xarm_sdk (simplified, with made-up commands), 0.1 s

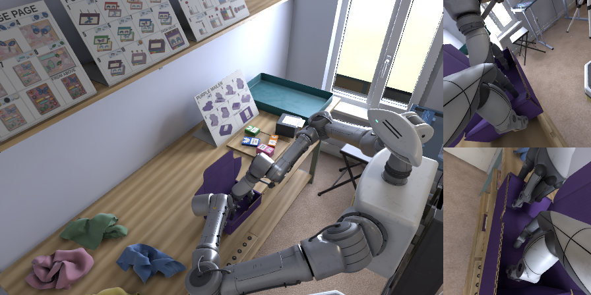R 572 -42 21, 5 -19 -98, 49 86 -14, 23, tips 14 20 134, 19 72 134, 7 47 80, -11 44 71. L 562 95 38, 0 -4 -100, 5 100 -4, 25, tips 14 -24 134, 16 -82 136, 7 -47 80, -10 -43 71. Base. Camera 36 859 1172, 46 -64 -62, -82 -58 -1
right.set_servo_cartesian([571.5, -42.0, 20.8, -171.6, 7.6, 151.6])
right.set_gripper_position(192)
right.move_thumb(13.5, 20.0, 134.1)
right.move_index(18.6, 72.3, 133.6)
right.move_middle(6.9, 47.0, 80.1)
right.move_ring(-10.6, 43.5, 71.5)
left.set_servo_cartesian([562.4, 94.7, 38.2, -177.7, 0.2, 177.4])
left.set_gripper_position(203)
left.move_thumb(14.1, -23.6, 134.4)
left.move_index(15.9, -82.1, 135.6)
left.move_middle(6.7, -47.1, 80.3)
left.move_ring(-10.3, -43.0, 71.3)
base.move(0.0, 0.0, 0.0)

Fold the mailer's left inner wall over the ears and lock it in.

right.set_servo_cartesian([568.4, -47.5, 9.1, -169.5, 7.3, 151.9])
right.set_gripper_position(183)
right.move_thumb(13.7, 20.3, 134.1)
right.move_index(19.6, 70.3, 134.6)
right.move_middle(6.6, 46.5, 80.2)
right.move_ring(-10.7, 43.8, 70.9)
left.set_servo_cartesian([562.7, 89.3, 30.3, -185.8, 0.3, 177.3])
left.set_gripper_position(66)
left.move_thumb(14.1, -31.6, 133.4)
left.move_index(16.9, -72.1, 134.6)
left.move_middle(6.7, -47.1, 79.3)
base.move(-0.1, 0.0, 0.0)
